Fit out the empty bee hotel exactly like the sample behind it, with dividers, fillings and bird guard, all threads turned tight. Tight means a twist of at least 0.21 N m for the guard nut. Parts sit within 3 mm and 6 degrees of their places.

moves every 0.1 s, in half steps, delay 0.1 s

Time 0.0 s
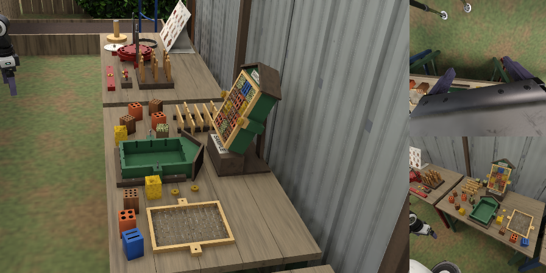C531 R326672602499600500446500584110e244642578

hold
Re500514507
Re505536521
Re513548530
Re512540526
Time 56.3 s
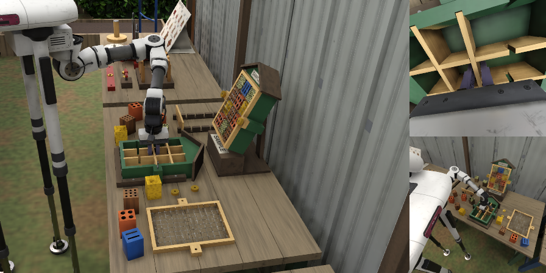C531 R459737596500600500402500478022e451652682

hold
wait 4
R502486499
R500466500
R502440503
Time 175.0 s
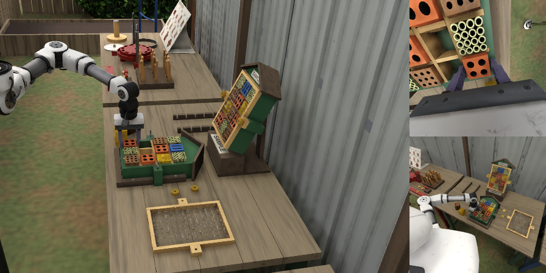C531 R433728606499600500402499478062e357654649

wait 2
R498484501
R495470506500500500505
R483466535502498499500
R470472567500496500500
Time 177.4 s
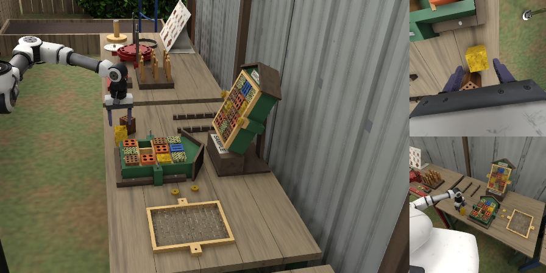C531 R418724638500600500404500471067e331652652

R500528500
hold
R499506498
hold
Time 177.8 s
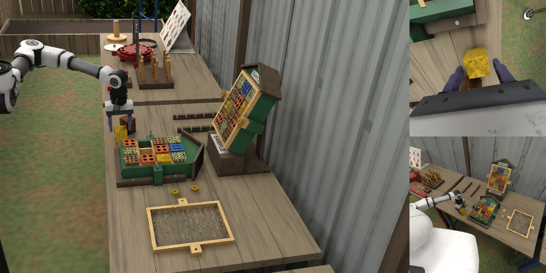C531 R418730638500600500404500472067e331655653

R500500500500500500477
hold
hold
hold
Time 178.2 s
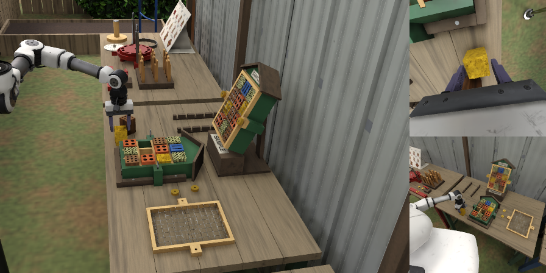C531 R418730638500600500404500472052e331655653

hold
hold
R500500500500500500493
R500500500500500500504
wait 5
R500488500
R500472500500496500500
R502448499500478500500
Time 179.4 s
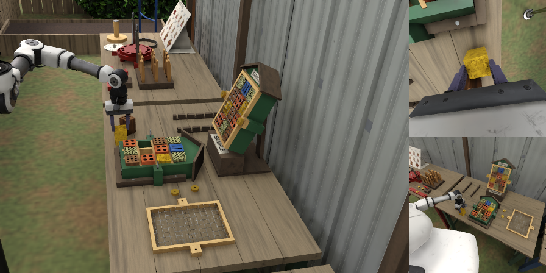C531 R419728638500600500404500472050e331654653

R506428495500458500500
R513414488500442500500
R520408480500432500500
R535416467500426500500
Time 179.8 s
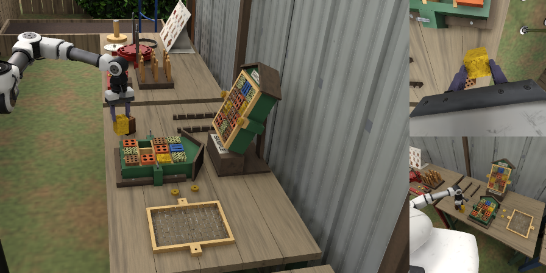C531 R420713636500600500418500443050e331647652

R550430453498426501500
R562454439497426500500
R567478433499424498500
R572496429500424500500
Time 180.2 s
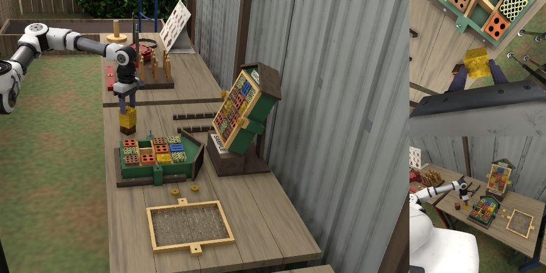C531 R431701626500600499457500410050e341637649

R572504429500426500500
R564514435500432500500
R552524446502440499500
R535526467502458499500
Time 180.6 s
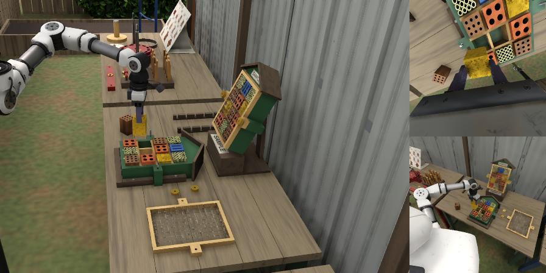C531 R446703611500600500511500401050e362633643

R518524484499476498500
R506516495
R502508499500498500500
hold
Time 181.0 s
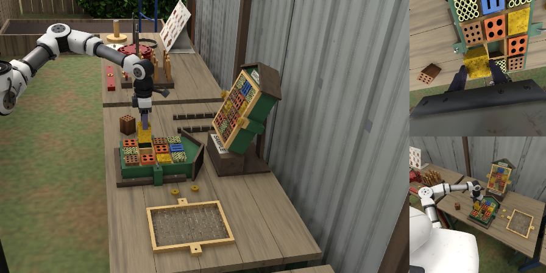C531 R448707609501600500522500402050e365634642

hold
hold
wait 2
R498514497508500494500
R497528492514500489500e498502501
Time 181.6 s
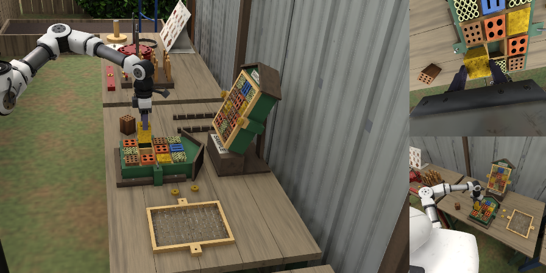C531 R448707609501600500522500402050e365634642

R498528494513500490500e498502501
R499518498
R498508497
R496504495
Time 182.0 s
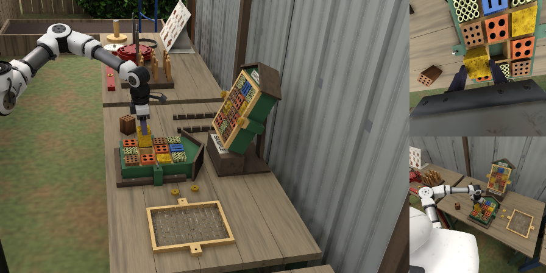C531 R448712608506600508522506403050e365634642

R499508498495500504500
R502516503492500506500
R504532505490500507500
R505542506490500507500
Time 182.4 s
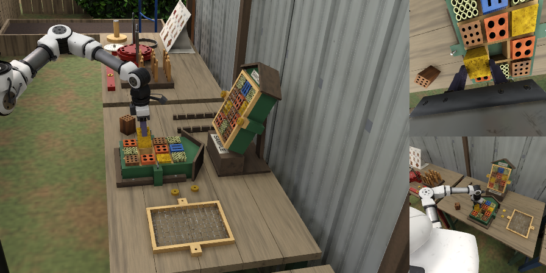C531 R448714608504600504522503402050e366638643

R504546505
R501546502
R500540500
R500530500499500498500
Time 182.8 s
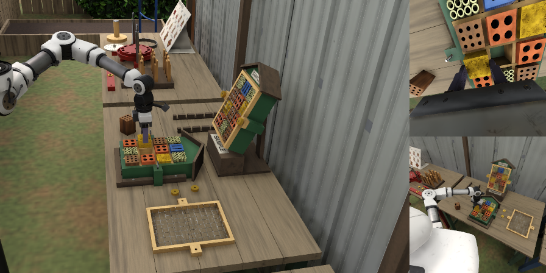C531 R448723609501600501522501402050e368642643

R498518501
R500508500
R500502500
hold
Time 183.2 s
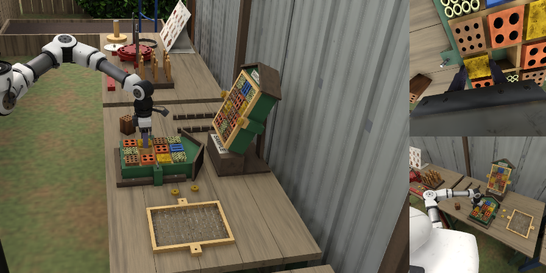C531 R448727609502600500522500402050e368645644

R500500500
hold
R500500500500500500513
hold
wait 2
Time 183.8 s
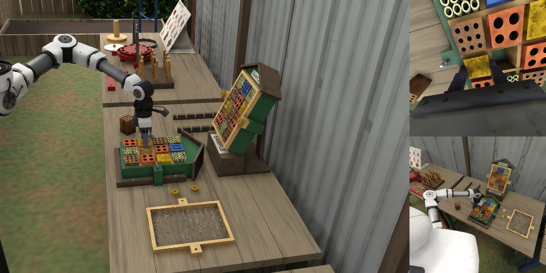C531 R448727609502600500522500402058e368645644

hold
hold
R500484500
R498470504500498500504
R485460531500490500500
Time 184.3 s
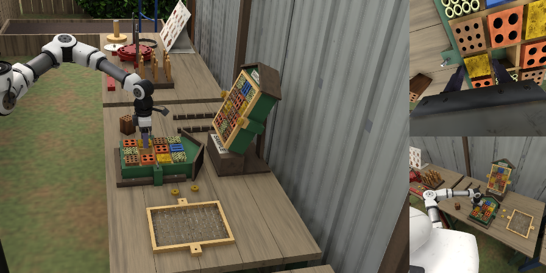C531 R448725609502600500522500402063e368644644

R470464560501480502500
R457474586500470500500
R451486598498464501500
R448494608498462501500
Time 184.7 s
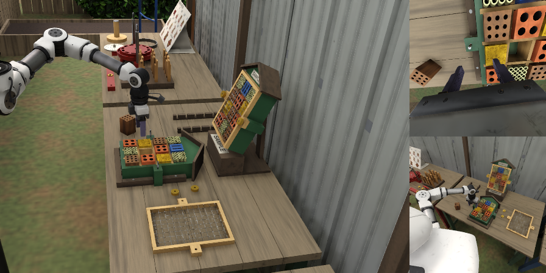C531 R442719622502600501537500407067e359640646

R448498608500462503500
R448500608501460502500
R448502605500460500500
R451502598500464500500
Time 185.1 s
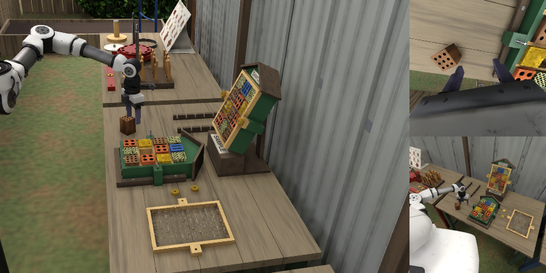C531 R430718647501600500564500423067e342639650

R455506588498470501500
R468506564500478503500
R480508540501486502500
R491504519
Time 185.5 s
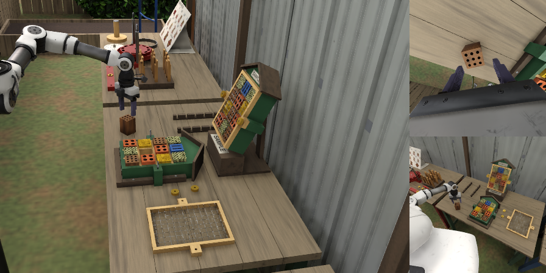C531 R423720660500600500576500435067e336640650

R496502508
hold
hold
R500500500
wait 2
R500512500
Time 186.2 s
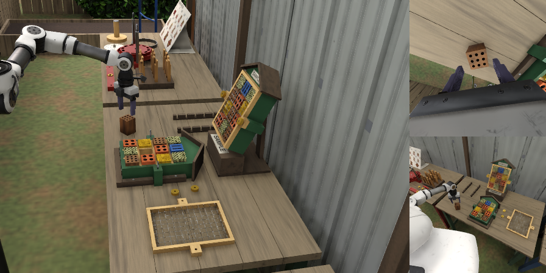C531 R422720662500600500577500436067e336640650

R502522499
R502532499
R502536499500502500500
R499534498
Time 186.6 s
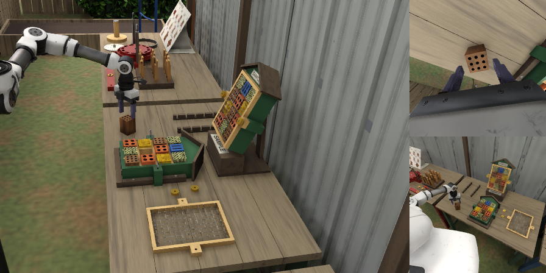C531 R422725662500600500576500436067e336642651

R500524500
R500512500
hold
hold
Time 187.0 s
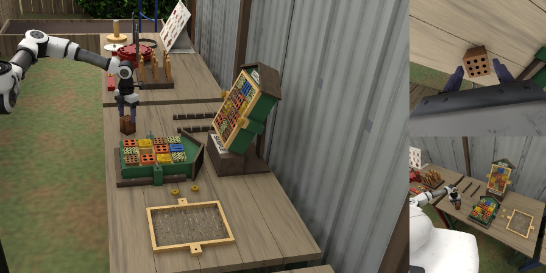C531 R422729661500600500576500435067e337645651

R500500500500500500475
hold
hold
hold
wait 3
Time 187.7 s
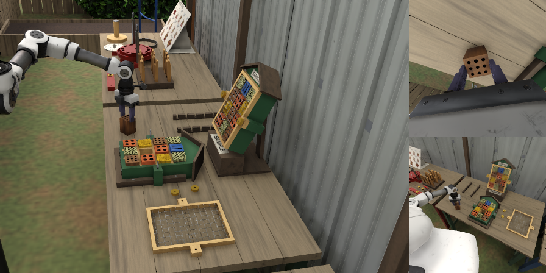C531 R422729661500600500576500435050e337645651

hold
R500486500
R500468500500498500500
R500442497499490498500
R500422490500482500500
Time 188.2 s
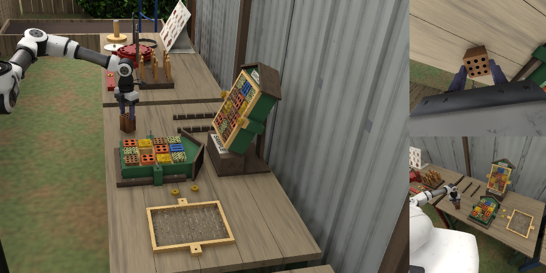C531 R422725661500600500577500436050e336643651

R503406473500474500500
R508406454500468500500e494460489
R512424429500466500500e498480494
R514448408498466501500e504498499
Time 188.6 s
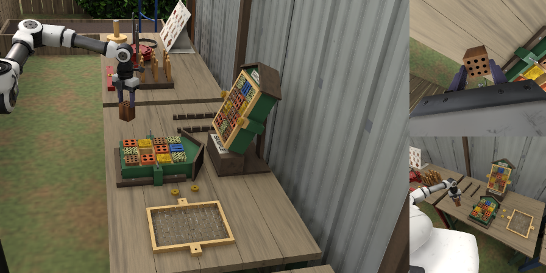C531 R423707654500600500588500452050e335634649

R517474395498466501500e517504500
R522490392498466501500e530498497
R531498390500466500500e545492494
R539498391499466498500e558510497
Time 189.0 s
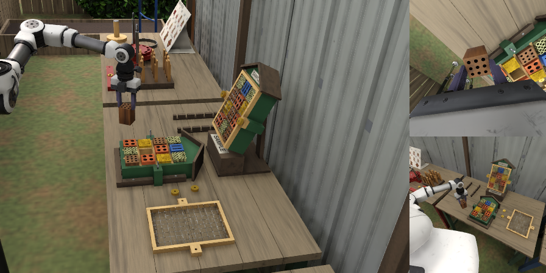C531 R428702630500600500597500477050e340633648

R547500396499466498500e568512494
R554500401498466501500e581502485
R561500405500466500500e591492475
R565502410500466500500
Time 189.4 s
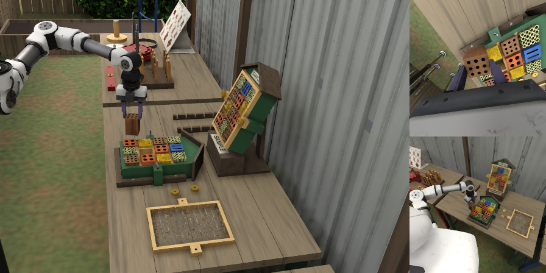C531 R437702612500600500600500498050e352634646

R562506419500468500500
R555510430500472500500
R539516451499482498500
R523518473499490498500
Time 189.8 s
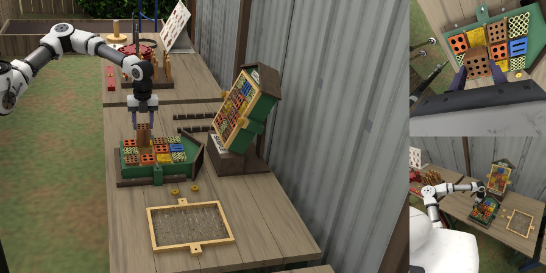C531 R449703596500600500598500519050e369633640

R510512490
hold
R500500500
hold
hold
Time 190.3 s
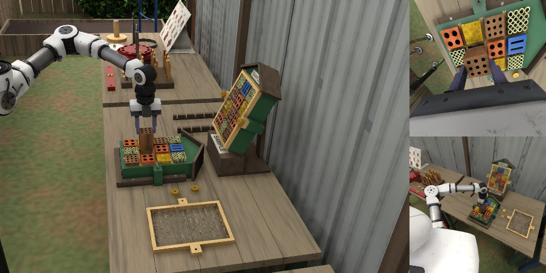C531 R451706594501600500598500522050e373634638

R500500500
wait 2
R501516502494500505500
R504532505487500510500
R504532505489500508500
R504518505
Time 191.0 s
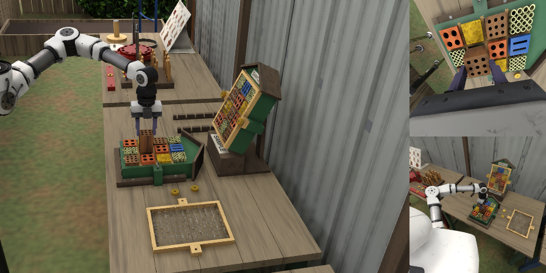C531 R452709594497600495598504522050e374637639

R502506503
R504504505
R501508502503500498500
R498514497508500494500
